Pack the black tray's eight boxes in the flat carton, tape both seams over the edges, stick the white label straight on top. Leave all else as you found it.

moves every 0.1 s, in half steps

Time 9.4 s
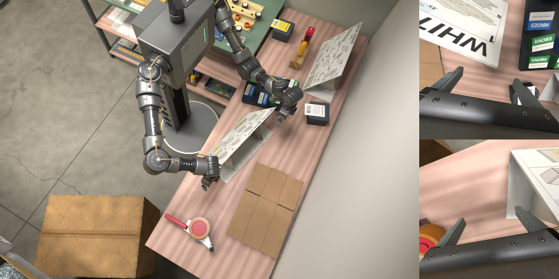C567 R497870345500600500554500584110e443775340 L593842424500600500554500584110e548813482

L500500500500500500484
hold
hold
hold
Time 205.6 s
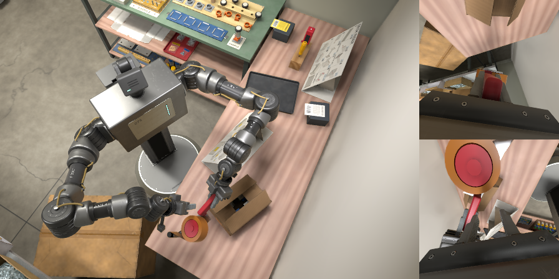C567 R476800301549585519413546518047e380733280 L499808302465576445552467422022e555756393

R531504514452432457500 L565470466485530457500
R535504519449436458500 L559474468485532457500
R542508524444438458500e506520492 L555472468487532458500
R548514529443442457500e517522492 L549472470487534458500
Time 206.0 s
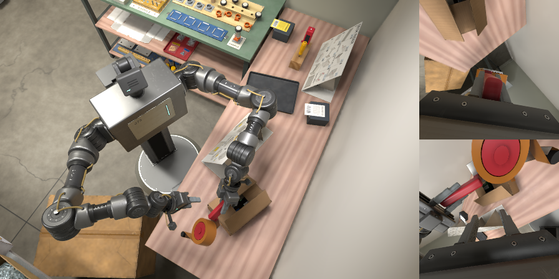C567 R483801304564576516432564465047e379737278 L511804296476580445523450417022e551748391

R555520537438444458528 L542470471489534457500
R562528542437446459500 L540472472491536458500
R572536549434450462540 L533470471493536459500
R582546552435456465538 L531472472492536461500
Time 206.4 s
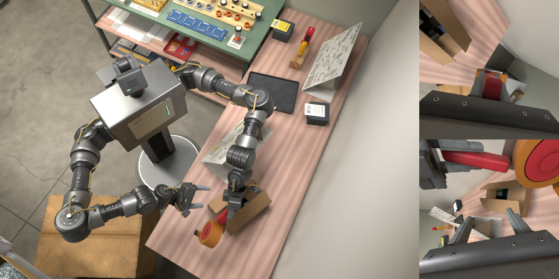C567 R492805311575565513464556426074e387744276 L517799291485583446492445417022e545740387

R588556557438460467500e595568505 L528470473493536459500e466460484
R591564556443466471500e599574511 L525472474495538460500e464462483
R589572551449472476500 L521470474496538461500e458462480
R586580543457476484500 L516472476498536462500
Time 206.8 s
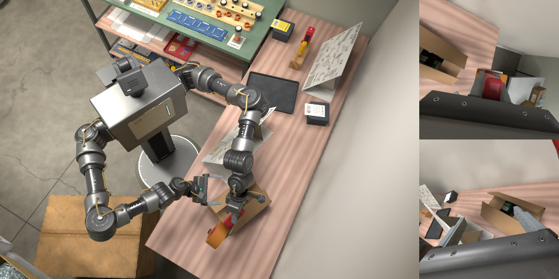C567 R511817321585552509497522402105e406757278 L523794285496585447453451426022e537732383

R584588533465478490500 L514470476501536461500
R583590521473480496500 L513472477500534462500
R589584504480484500504 L509476482499528469500
R602568482488490501500e571548542 L505484489498518481500
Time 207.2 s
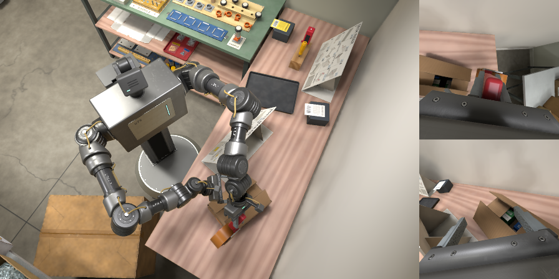C567 R525832326586551510509504401105e421771284 L525790281505585448430466438022e528727379

R596556470496494500496e560544542 L503490495500510491500
R575556473498498499500e546548535
R542564482500500500480e529552527
R515570492
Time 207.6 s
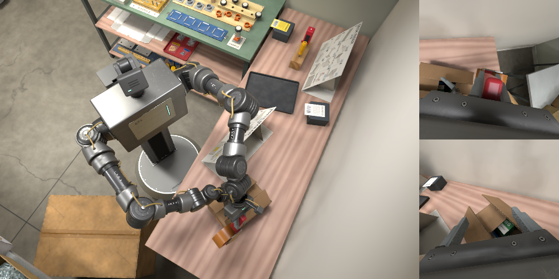C567 R541844321585551511513500401096e431780291 L526789280507585448424471442022e527727378

R502570496500500500486 L493494501
R496578505 L486504507
R497566507499506502509 L468512511501500498500
R494548513500516504500 L445526518504500495500
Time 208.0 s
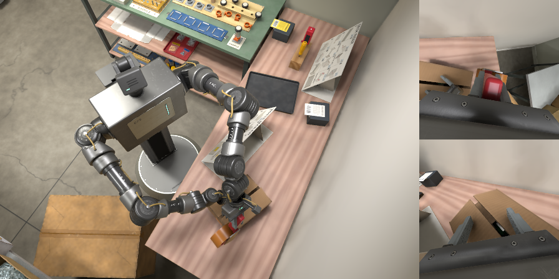C567 R542856321585551511513500401075e432790294 L524789280508585448424471442022e527726378

R491530520500524509520 L418542523509500491500
R487518527499526511500 L402552529510500489500
R489516524499524511503 L408562527510500489500
R491518518500518509500 L433574524506502492500
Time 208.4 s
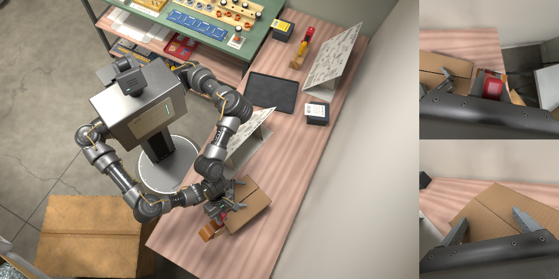C567 R541860325584554498497500400099e435792296 L507799285515587452422481441022e520726374

R498522510502512510500 L467590518504500495500
R501526503501506512500 L496602514e506548478
R501526498e511500510 L506588510
L506550505
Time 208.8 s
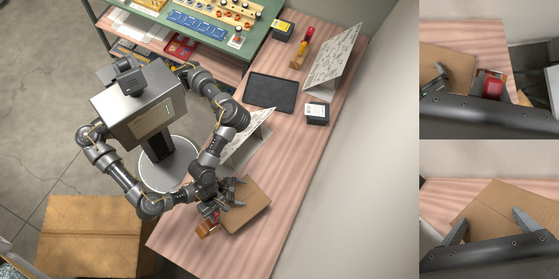C567 R541862327582557494492501400099e436792298 L503815288517587454421484440022e520734369

hold
hold
hold
hold
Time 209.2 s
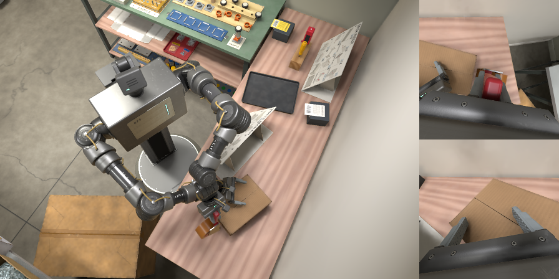C567 R541862326582557494492500400099e437792298 L503819289517587454421484440022e521735369

hold
L505498498
L506498496
hold
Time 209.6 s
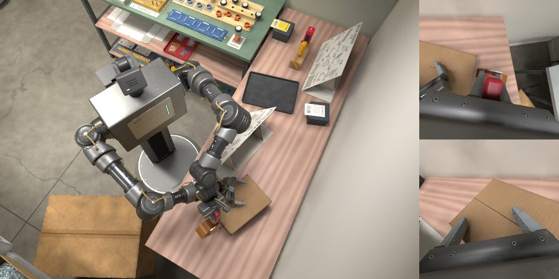C567 R541862326582557493492500400099e437792298 L504819288517587454421484440022e521735369

hold
hold
L509500504505500498500
L517500510510502498500
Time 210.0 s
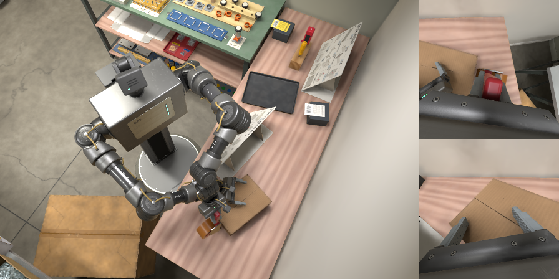C567 R541862326582557493492500400099e437792298 L504819288517588455421485440022e520735369

L521500512512502497500
L520500509510500498500
L517500510509500495500
L515498509
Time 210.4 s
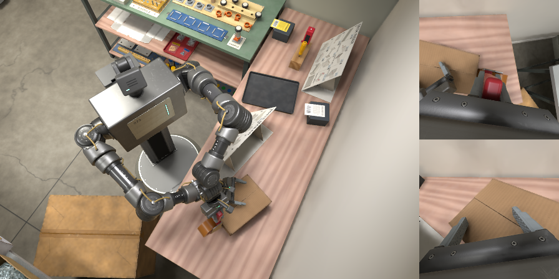C567 R541862326582557493492500400099e437792298 L506819289515589458421486440022e522735370

L515486511
L518472513505500494500
L520462514504500495500
L522460515504500497500
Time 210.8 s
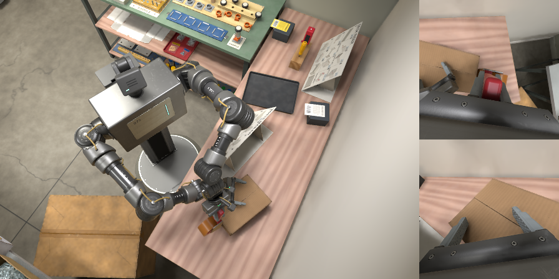C567 R540862326582557493492500400099e437792298 L508814290514589457421483441022e524732372

L520458514504500495500
L522460515504500495500
L525466518503500495500
L533474524502500496500
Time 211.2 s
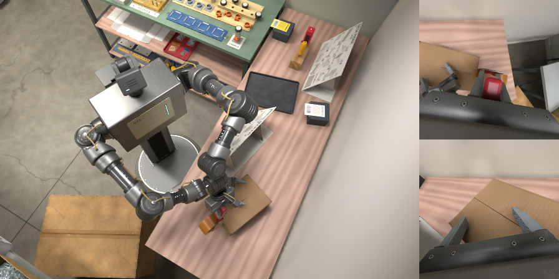C567 R540862326582557493492500400099e437792298 L510806293512589455422480441022e527728377

L541488530502500496500
L552498535503500499500
L556506540
L553508538
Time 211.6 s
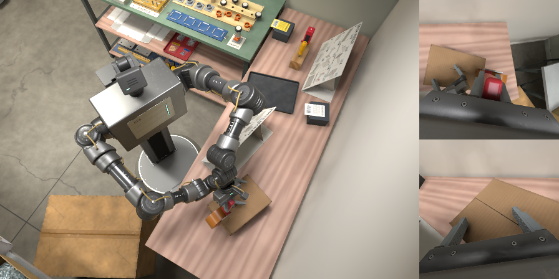C567 R541862327582557494492500400099e437792298 L518804299511589455422479441022e534727384

R496508498 L547508531
R491498500501500507475 L543508527
R471484502501498516500 L534508521e513496519
R446472506501496525460 L525508518
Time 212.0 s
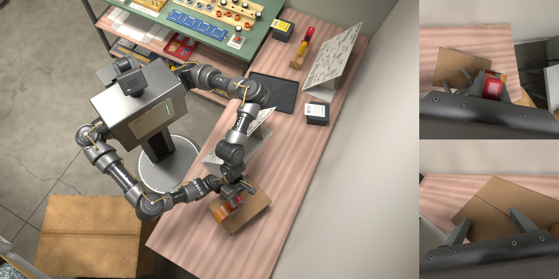C567 R537860327578562494493500400082e436790297 L526804303510589455422479441022e539727390

R419472508501496536460 L518508517
R405482508501496540460 L518510517499500497500
R425492500501498531469 L531512523496500503500
R451498490502498519482 L543516531493500510500
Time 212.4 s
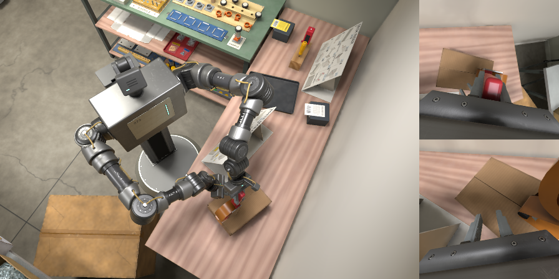C567 R522857328564576497495500400028e434779293 L529804307509588453422477441022e543727394

R475504484 L553520538491500514500
R484502482 L554522541491500514500
R485502480499500502500 L554524541492500512500
R483502479 L553524543493500510500
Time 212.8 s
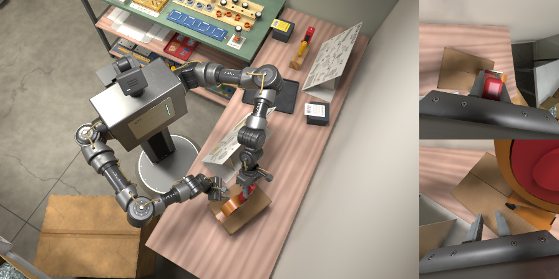C567 R519857325563578497495500400028e431778291 L538806313500585447426464444022e555733408

R483502481 L554526541494500508500
R485504480500500500497e484494488 L553526543494500508500e535530563
R487502481 L554526541494500508500e530530563
R487502481 L555524543494500508500e525528560
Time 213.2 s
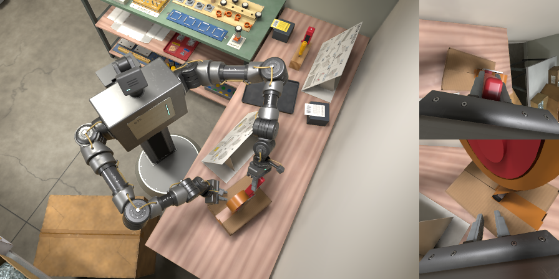C567 R516858322563578497495500400025e428777288 L548808321490579439430451447022e563740422

R486502482 L555524543494500508500e524534562
R488504483 L555522543494500508500
R491506487 L555522543495500506500
R494508490 L558520545496500505500
